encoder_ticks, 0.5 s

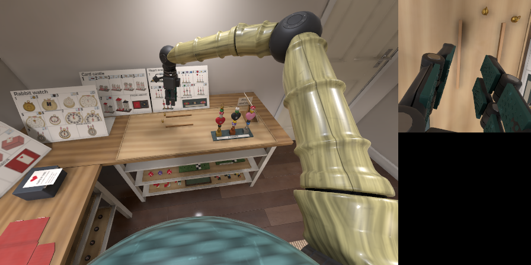R joints 116 13 58 78 124 68 -26, 851 59 203, 1 9 -100, 98 -21 -1, 34. Torso joints 575. Base. Head -7 45. Camera 131 -10 651, 70 -9 -71, -12 -99 0
3369,2200,2707,2934,3463,2825,1750,34,575,0,0,2048,1968,2560

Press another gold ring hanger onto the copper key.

3272,2039,2669,2747,3442,2878,1744,34,575,0,0,2048,1967,2560
